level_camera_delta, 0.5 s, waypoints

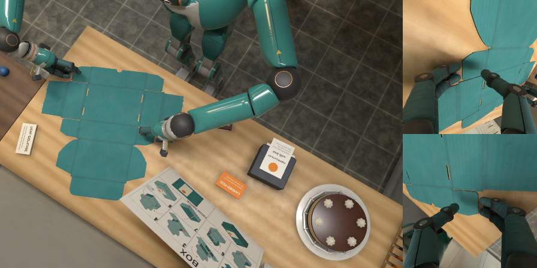R -481 1080 466, 50 86 -7, -86 50 11, 37, tips 0 -29 146, 12 25 146, -12 25 146. L -178 1080 230, -50 86 6, -85 -51 11, 37, tips 0 29 146, 12 -25 146, -12 -25 145. Base. Camera 1105, -1 98 21, 100 1 0

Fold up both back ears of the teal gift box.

R521503510501505499506t500500499i500506502m500506502 L492503508500506500508t500500500i500492502m500493502 B500500500
